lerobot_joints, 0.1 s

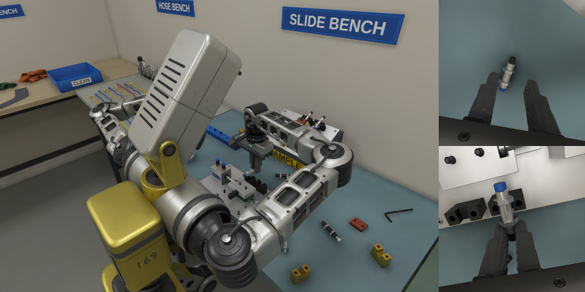R joints 101 4 -91 89 -79 91 -96, 391 58 72, 0 0 -100, -1 100 0, 11. L joints 128 90 -109 134 -76 104 67, 276 334 86, 0 0 -100, -36 93 0, 30. Torso joints 323. Base. Camera -136 -461 659, 49 67 -55, 78 -62 -6
{"right_j1.pos": 101.0, "right_j2.pos": 4.4, "right_j3.pos": -90.6, "right_j4.pos": 88.7, "right_j5.pos": -78.9, "right_j6.pos": 90.8, "right_j7.pos": -96.2, "right_grip.pos": 10, "left_j1.pos": 127.6, "left_j2.pos": 90.4, "left_j3.pos": -108.5, "left_j4.pos": 134.2, "left_j5.pos": -76.5, "left_j6.pos": 103.7, "left_j7.pos": 66.5, "left_grip.pos": 28, "t1.pos": 323.5, "forward.pos": 0.0, "left.pos": 0.0, "turn_left.pos": 0.0}

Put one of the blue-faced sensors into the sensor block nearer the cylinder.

{"right_j1.pos": 100.9, "right_j2.pos": 4.4, "right_j3.pos": -90.6, "right_j4.pos": 88.7, "right_j5.pos": -79.0, "right_j6.pos": 90.8, "right_j7.pos": -96.4, "right_grip.pos": 0, "left_j1.pos": 127.6, "left_j2.pos": 90.4, "left_j3.pos": -108.5, "left_j4.pos": 134.3, "left_j5.pos": -76.5, "left_j6.pos": 103.7, "left_j7.pos": 66.5, "left_grip.pos": 28, "t1.pos": 323.5, "forward.pos": 0.0, "left.pos": 0.0, "turn_left.pos": 0.0}
